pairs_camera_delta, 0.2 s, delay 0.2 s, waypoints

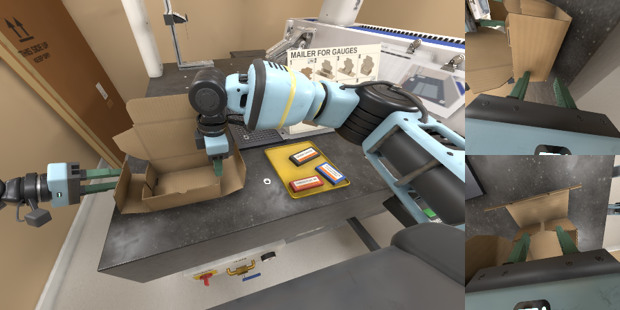R -45 24 444, -1 70 72, 24 70 -68, 53. L -326 68 435, 69 -3 72, -52 68 52, 48. Base. Head -14 46. Camera 399, 0 -70 -72

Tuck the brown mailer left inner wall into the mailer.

R: position x=+0 y=+8 z=+5 rotation rx=-0.2 ry=+0.0 rz=-0.4 grip=+1 | L: position x=+53 y=-25 z=-9 rotation rx=+0.4 ry=-0.2 rz=+0.5 grip=-1 | base forward=+0 left=+0 turn_left=+0.0 | head pan=-0.1 tilt=-0.1
